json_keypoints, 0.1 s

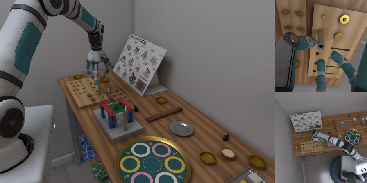R 352 571 957, 0 0 -100, -87 50 0, 40, tips 0 -28 146, 113 -37 129, 17 23 146, -17 23 147, -112 -36 129. Base. Camera 282 -432 1416, 25 84 -49, 96 -27 3
{"arm": {"points": [352.7, 570.9, 1076.5, 378.6, 556.1, 956.4, 326.3, 586.4, 956.6], "thumb": [0.0, -28.0, 146.5], "index": [112.6, -36.6, 129.1], "middle": [16.7, 22.7, 146.4], "ring": [-16.8, 23.0, 146.6], "little": [-112.4, -36.4, 129.3]}, "base": [0.0, 0.0, 0.000]}

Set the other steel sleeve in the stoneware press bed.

{"arm": {"points": [352.5, 570.9, 1064.4, 374.9, 558.2, 944.3, 329.7, 584.2, 944.5], "thumb": [0.0, -23.0, 146.5], "index": [113.2, -36.8, 129.6], "middle": [13.7, 18.7, 146.4], "ring": [-13.8, 19.0, 146.6], "little": [-112.5, -36.4, 129.2]}, "base": [0.0, 0.1, 0.000]}
